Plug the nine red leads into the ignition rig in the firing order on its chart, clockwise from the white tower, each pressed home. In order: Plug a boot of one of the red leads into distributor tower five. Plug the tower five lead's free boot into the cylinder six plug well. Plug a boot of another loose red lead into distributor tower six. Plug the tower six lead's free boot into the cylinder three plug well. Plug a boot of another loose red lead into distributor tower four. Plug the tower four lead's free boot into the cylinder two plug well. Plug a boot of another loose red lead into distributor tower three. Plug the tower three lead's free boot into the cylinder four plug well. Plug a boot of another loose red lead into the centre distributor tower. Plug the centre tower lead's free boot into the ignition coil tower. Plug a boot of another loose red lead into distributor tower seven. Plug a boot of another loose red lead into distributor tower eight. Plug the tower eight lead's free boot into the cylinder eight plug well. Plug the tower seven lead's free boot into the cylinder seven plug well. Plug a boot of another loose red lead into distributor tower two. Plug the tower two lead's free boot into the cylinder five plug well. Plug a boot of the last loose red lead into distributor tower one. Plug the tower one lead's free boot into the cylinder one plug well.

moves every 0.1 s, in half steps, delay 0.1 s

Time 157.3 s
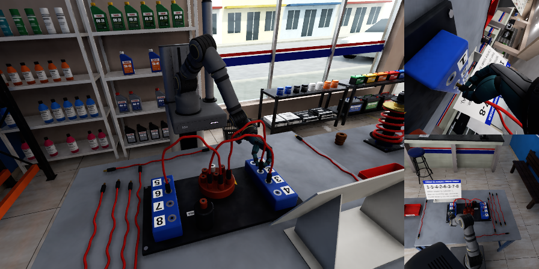C529 R549612388475546415596504474009t513527604i518549605m503549605e501520454

R498504498
R498506496500500498500t502525489i498486494m501487492
R496510498497500490500t502526489
R494512497496500481500i499486494m501486492
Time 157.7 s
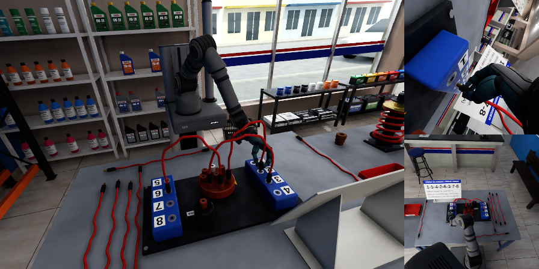C529 R549613388475546415596504474009t512527604i518549605m504549605e501520454

R492516499494500477500t503527488m500486493
R492518497494500477500
R490518497494500481500
R490520495497500488500
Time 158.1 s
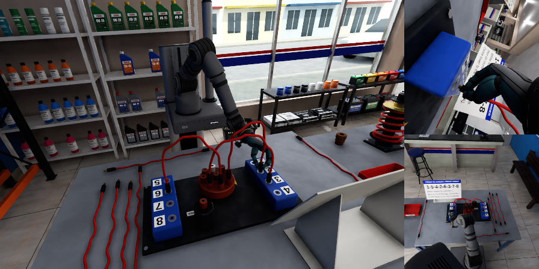C529 R549614388481546413596491474009t510527604i518548604m505549605e500523451

R490524497t507526489i499488495m500484492
R490524497
R492522499t507526488i500485493m498487495
R494516499
